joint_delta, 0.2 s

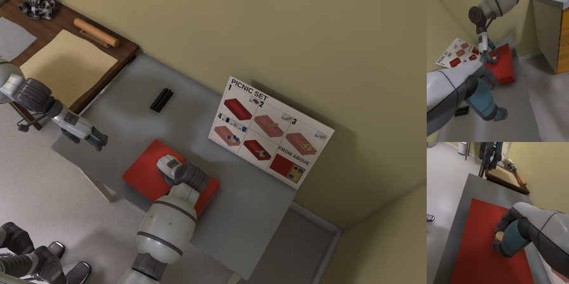R joints 26 59 -21 90 95 -71 -61, 572 -447 92, -6 3 -100, 41 91 0, 23, tips 22 39 151, 30 80 153, 6 84 153. L joints 71 28 -81 114 57 -59 13, 501 -147 181, 0 0 -100, -31 95 0, 68, tips 21 -14 153, 30 -102 155, 6 -102 155. Torso joints 553. Base. Camera 282 -810 1287, 38 23 -90, 54 -84 1

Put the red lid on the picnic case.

R505515508521507489521502t500498501i500501500m500499501 L500500500501499500500501t500500500i500500500m500500500 B500500500
